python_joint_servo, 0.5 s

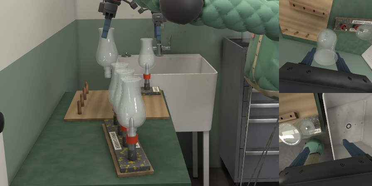R joints -7 114 7 132 -73 73 -138, 525 -438 281, 0 0 -100, 0 -100 0, 110. L joints 101 33 -86 106 -93 92 -108, 772 33 362, 26 -1 -97, 1 100 0, 61. Torso joints 640. Base. Camera 706 1569 553, -4 -96 -27, -100 5 -1
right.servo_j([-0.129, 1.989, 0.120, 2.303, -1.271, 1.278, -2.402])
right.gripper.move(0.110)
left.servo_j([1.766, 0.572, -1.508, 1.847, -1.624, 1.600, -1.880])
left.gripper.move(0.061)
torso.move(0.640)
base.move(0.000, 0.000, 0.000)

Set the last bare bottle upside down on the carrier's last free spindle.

right.servo_j([-0.131, 1.987, 0.119, 2.300, -1.272, 1.278, -2.404])
left.servo_j([1.767, 0.763, -1.510, 1.976, -1.611, 1.596, -1.941])
left.gripper.move(0.052)
